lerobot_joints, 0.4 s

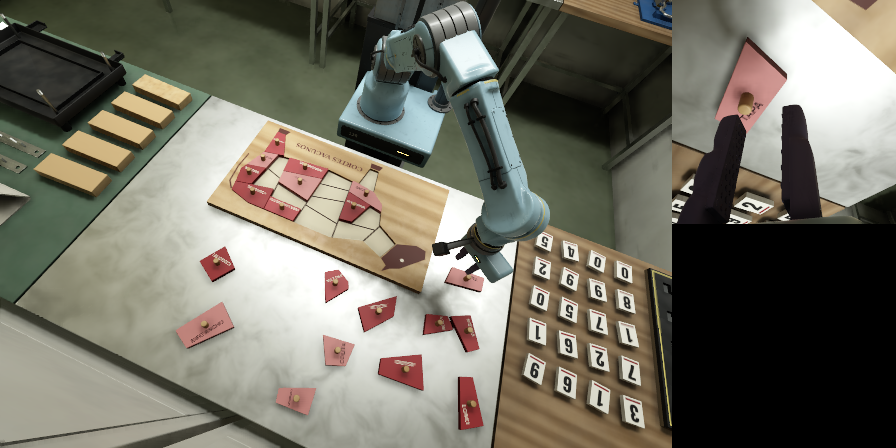R joints -19 47 26 74 -42 76 -113, 576 336 79, 0 0 -100, -66 -75 0, 26. Torso joints 415. Base. Camera 960 121 697, -48 -10 -87, -38 92 10
{"j1.pos": -19.0, "j2.pos": 46.8, "j3.pos": 26.3, "j4.pos": 73.6, "j5.pos": -42.3, "j6.pos": 75.9, "j7.pos": -112.8, "grip.pos": 35, "t1.pos": 414.6, "forward.pos": 0.0, "left.pos": 0.0, "turn_left.pos": 0.0}

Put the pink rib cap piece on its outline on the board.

{"j1.pos": -22.8, "j2.pos": 51.7, "j3.pos": 25.4, "j4.pos": 67.5, "j5.pos": -43.5, "j6.pos": 76.8, "j7.pos": -111.7, "grip.pos": 35, "t1.pos": 414.7, "forward.pos": 0.0, "left.pos": -0.2, "turn_left.pos": 0.0}
